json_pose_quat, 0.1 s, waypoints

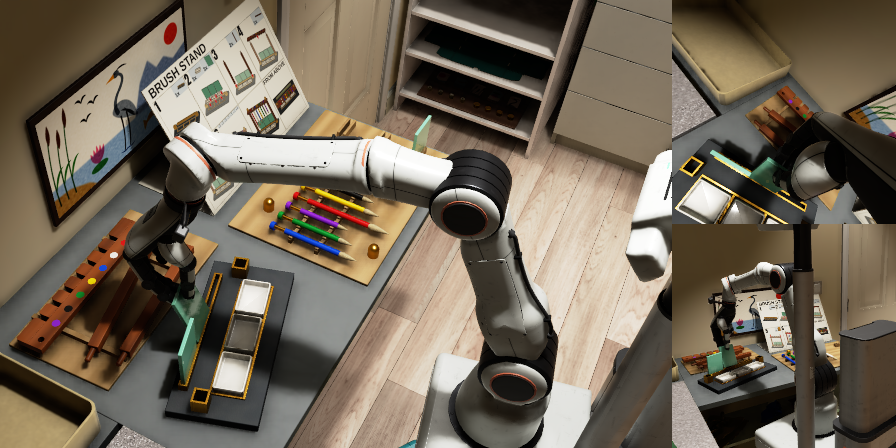R 641 26 1027, -35 3 -94, 93 11 -35, 1, tips 21 55 176, 33 77 178, 9 78 178, -15 61 79, -31 60 72. Base. Camera 221 838 2159, 13 -67 -73, -96 -26 7
{"arm": {"position": [0.641, 0.026, 1.027], "rotation": [0.142, -0.658, -0.732, 0.110], "gripper": 0.001, "thumb": [0.021, 0.055, 0.176], "index": [0.033, 0.077, 0.178], "middle": [0.009, 0.078, 0.178], "ring": [-0.015, 0.061, 0.079], "little": [-0.031, 0.060, 0.072]}, "base": [0.000, 0.000, 0.000]}

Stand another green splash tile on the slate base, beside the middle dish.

{"arm": {"position": [0.642, 0.025, 1.026], "gripper": 0.000, "thumb": [0.024, 0.082, 0.166], "index": [0.030, 0.062, 0.172], "middle": [0.007, 0.064, 0.171], "ring": [-0.015, 0.062, 0.079], "little": [-0.030, 0.059, 0.073]}}
